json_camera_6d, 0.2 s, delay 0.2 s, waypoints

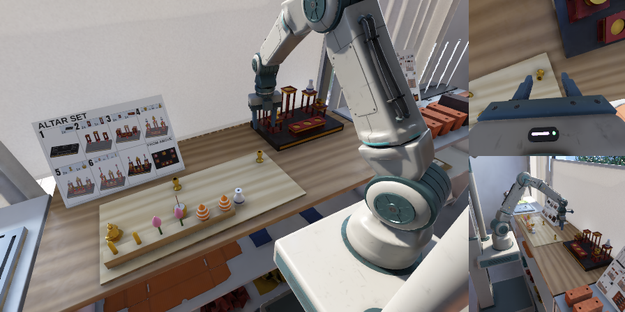R 113 -121 878, 6 79 61, 98 -16 11, 59. Base. Camera 587, -6 -80 -60
{"arm": {"position": [0.113, -0.121, 0.878], "rotation": [-0.184, -0.589, 0.787, 0.981, -0.157, 0.112], "gripper": 0.059}, "base": [0.000, 0.000, 0.000]}

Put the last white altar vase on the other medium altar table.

{"arm": {"position": [0.075, -0.051, 0.810], "rotation": [-0.031, -0.657, 0.753, 0.998, -0.065, -0.016], "gripper": 0.059}, "base": [0.000, 0.000, -0.001]}
